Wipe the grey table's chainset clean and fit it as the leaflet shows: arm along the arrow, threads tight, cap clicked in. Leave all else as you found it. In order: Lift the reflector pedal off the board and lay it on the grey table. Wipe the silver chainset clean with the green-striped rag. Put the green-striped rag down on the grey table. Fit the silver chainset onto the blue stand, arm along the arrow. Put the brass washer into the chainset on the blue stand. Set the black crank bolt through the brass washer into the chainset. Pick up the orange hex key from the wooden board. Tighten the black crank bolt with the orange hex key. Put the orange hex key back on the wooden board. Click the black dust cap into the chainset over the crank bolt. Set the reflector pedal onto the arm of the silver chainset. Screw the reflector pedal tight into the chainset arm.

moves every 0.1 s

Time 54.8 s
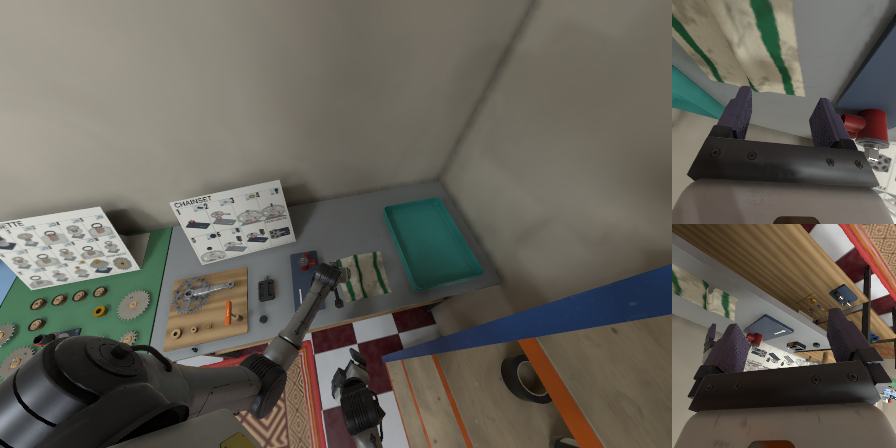C557 R512708255488588546447533422094e542661157 L510720336519590539402518507070e461661248 E535557

L545500509499502511500e526490536
L534500508499501510500e520489534
L523501506499501508500e516490526
L515501504499501505500
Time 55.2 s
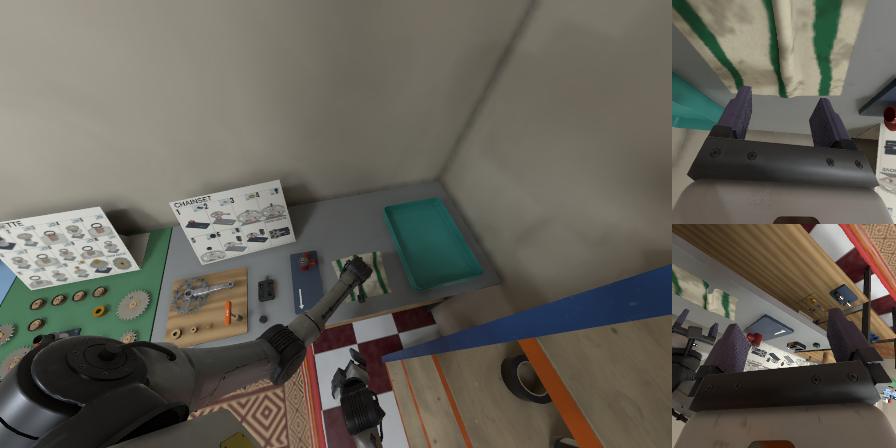C557 R512708255488588546447533422094e542661157 L526720340506592538400503508070e471656263 E535557

L510500502500501503500
L506500501
hold
L500500500499500500500
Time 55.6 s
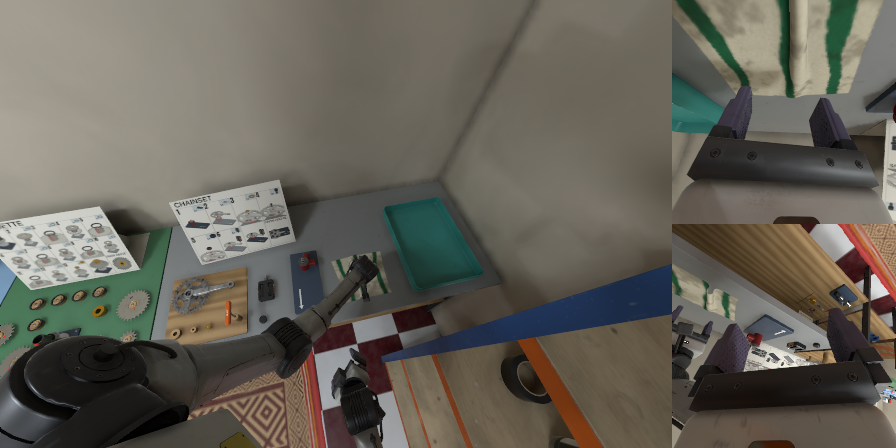C557 R512708255488588546447533422094e542661157 L529720340504592538400500509070e474655265 E535557

hold
L500500500500500500500
L500502500
L500513501
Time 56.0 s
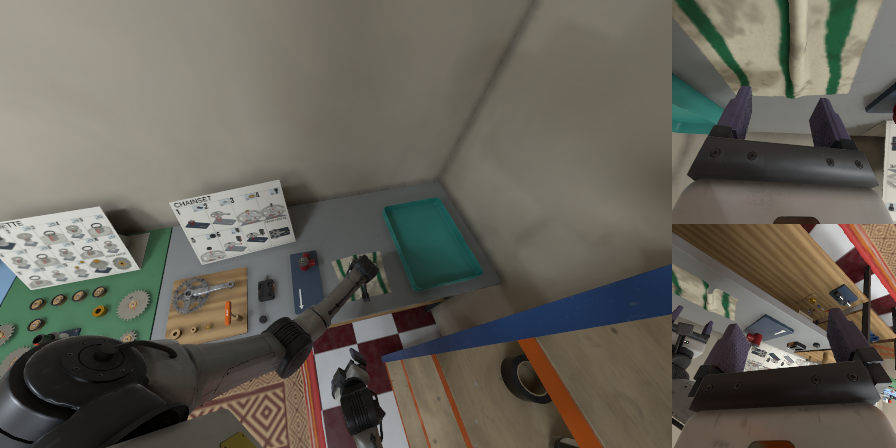C557 R512708255488588546447533422094e542661157 L529721340504593537400500509070e474654265 E535557

L500524503
L500527504
L501524504
L501519503
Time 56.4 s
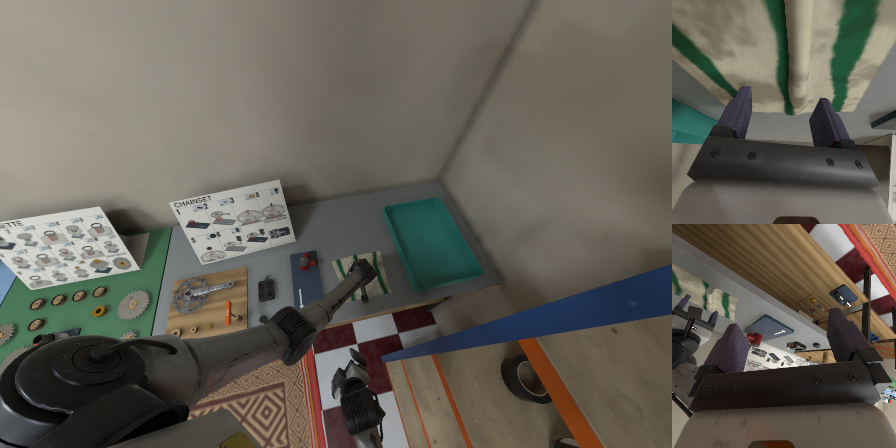C557 R512708255488588546447533422094e542661157 L529732342503593537400500509070e477651272 E535557

L500513502500500500460
L500507501500500500460
L500502500500500500460
hold
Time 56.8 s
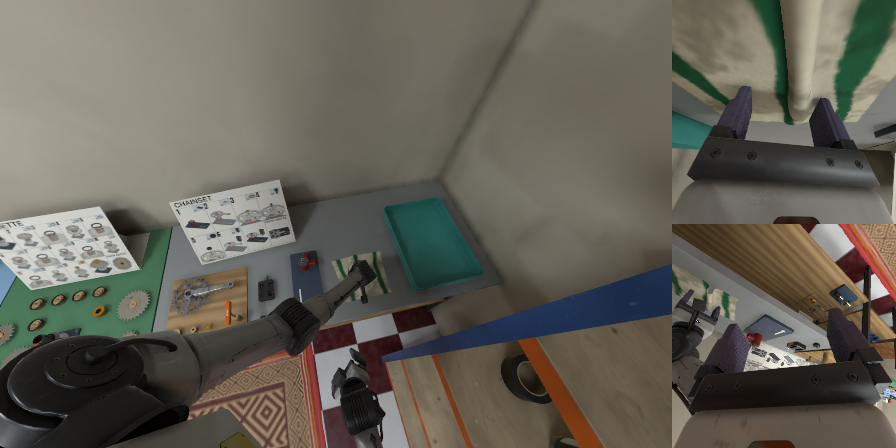C557 R512708255488588546447533422094e542661157 L529735342503593537400500509070e478649276 E535557

L500500500500500500460
L500500500500500500460
L500499500500500500460
L500500500500500500460
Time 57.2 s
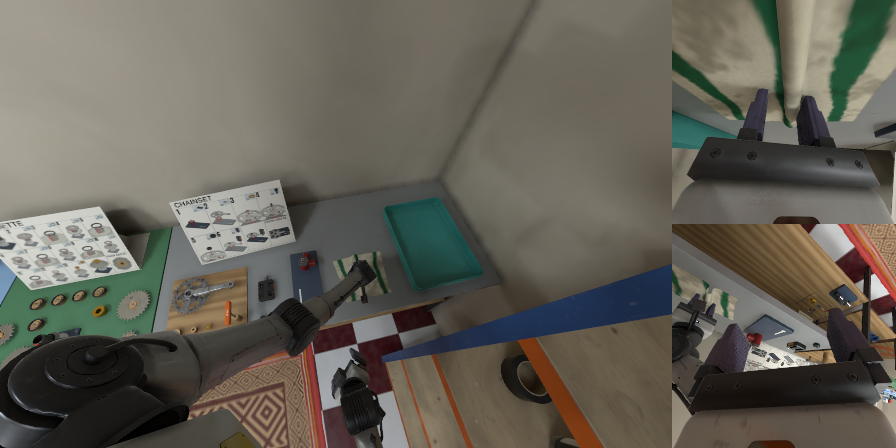C557 R512708255488588546447533422094e542661157 L529735342503593538400500509032e478649276 E535557

hold
hold
hold
hold
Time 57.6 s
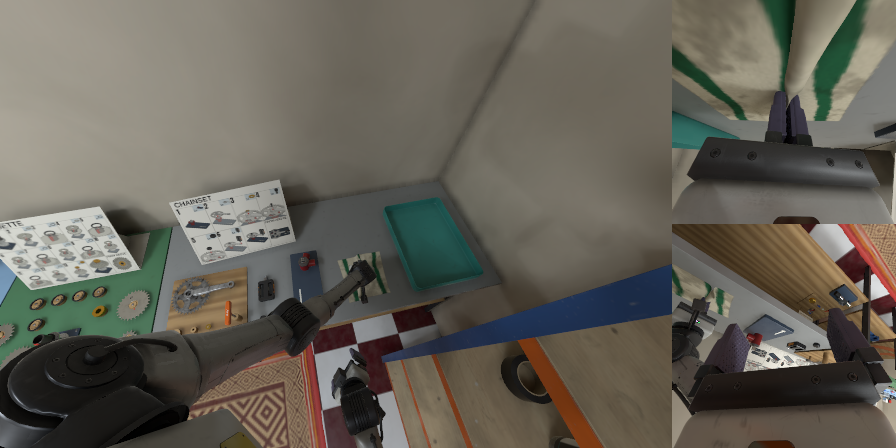C557 R512708255488588546447533422094e542661157 L529735342503593538400500509002e478649276 E535557

hold
hold
L500497500
L500481500
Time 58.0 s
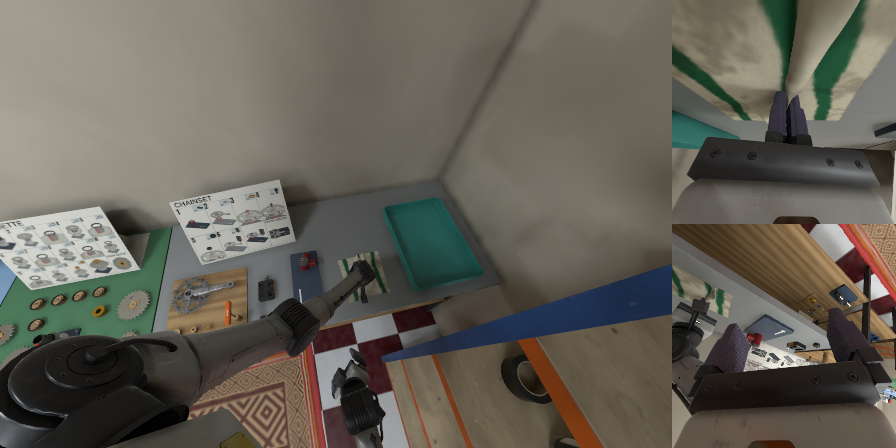C557 R512708255488588546447533422094e542661157 L529735343503593538400500509002e478649275 E535557

L500463499
L500453499
L500447500
L498445501500503500500
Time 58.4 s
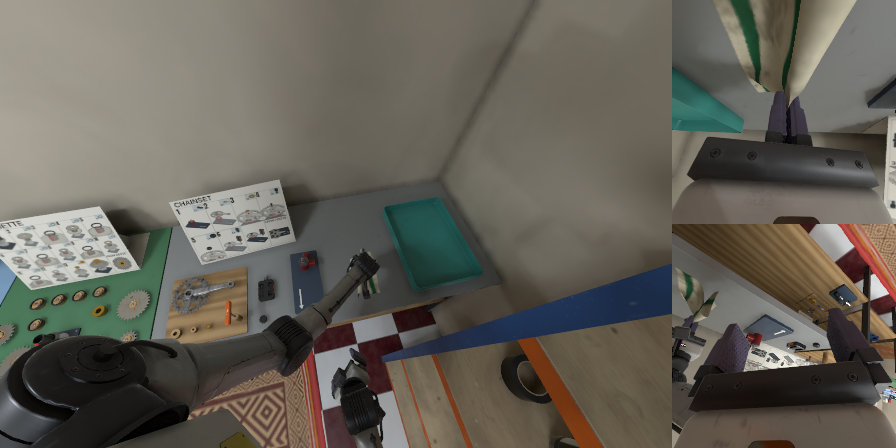C557 R512708255488588546447533422094e542661157 L529715342504593537400500509002e474654265 E535557

L494450501501507500500
L489459502502513500500
L483469503503519500500
L478477503505525500500
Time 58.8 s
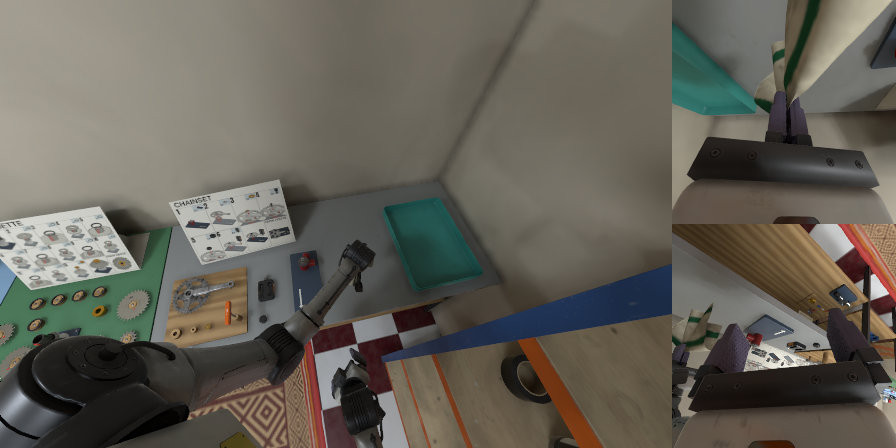C557 R512708255488588546447533422094e542661157 L524696343511592539404500528002e467658262 E535557

L475483503507530501500
L473486503509531503500e448508510
L472486503509530505500
L471487503509530508500
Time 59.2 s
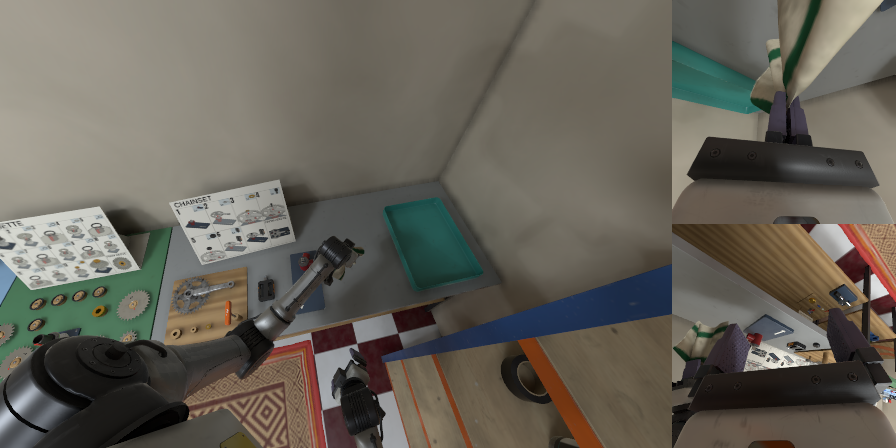C557 R512708255488588546447533422094e542661157 L513689344525588541426490566002e446661265 E535557

L471487503509529511500
L471487503509528514500
L471487503508527515500
L471488502506527515500
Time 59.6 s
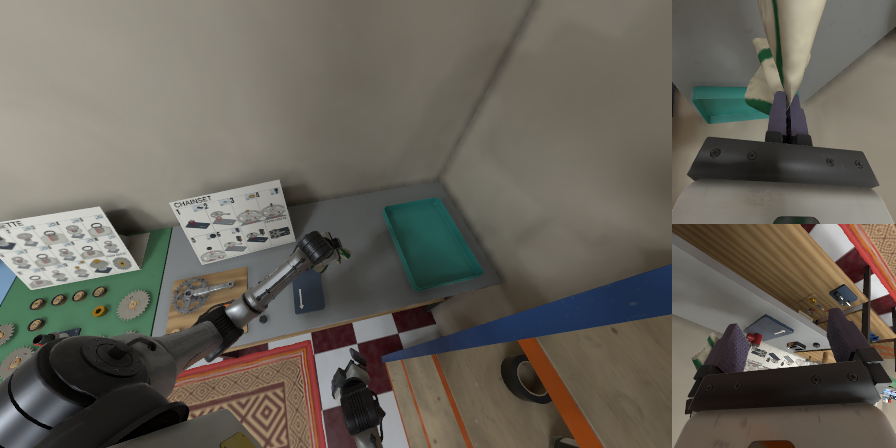C557 R512708255488588546447533422094e542661157 L500683345526587542464469588002e426658274 E535557

L472489501503527515500
L473489501500527513500
L474489501496527511500
L475490500492527509500
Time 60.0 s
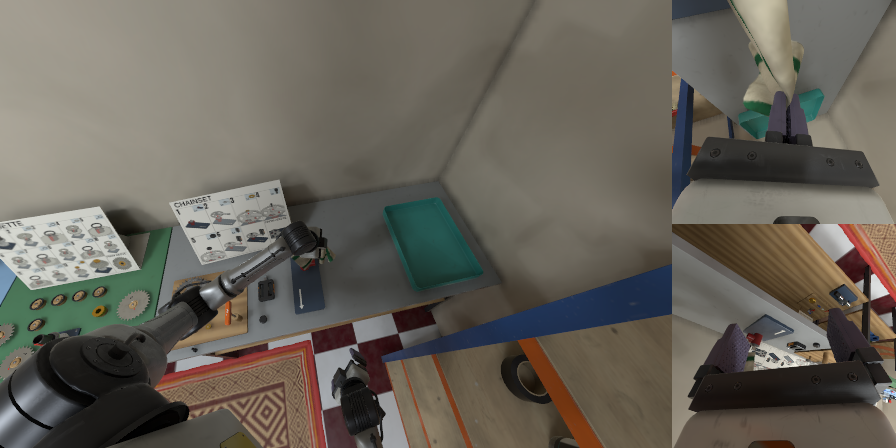C557 R512708255488588546447533422094e542661157 L488679345524592532509465593002e410649285 E535557

L476490499488527506500
L477490498485527504500e481478522
L478490498483527501500e486480520
L479490497481527498500e489480518
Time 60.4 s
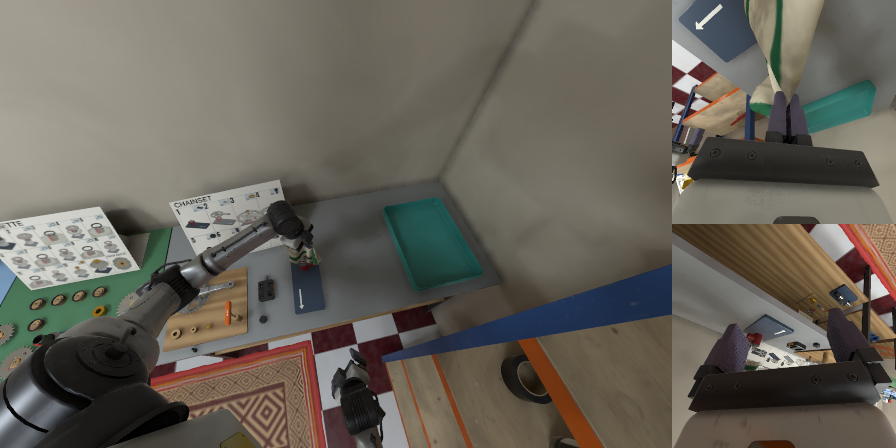C557 R512708255488588546447533422094e542661157 L478674344525597501549486586002e401639295 E535557

L478489497481527496500e492482517
L482491498484521496500
L491495499492511498500
hold
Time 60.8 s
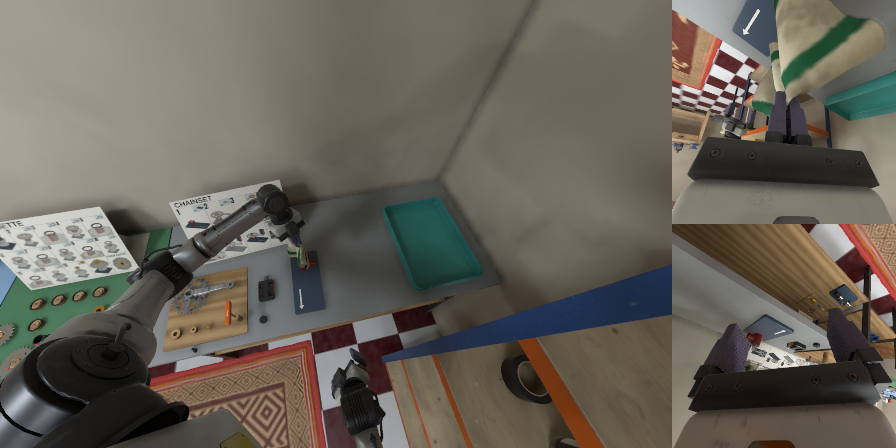C557 R512708255488588546447533422094e542661157 L470670343526593473572500569002e398634300 E535557

L501501499500500500500
hold
hold
hold
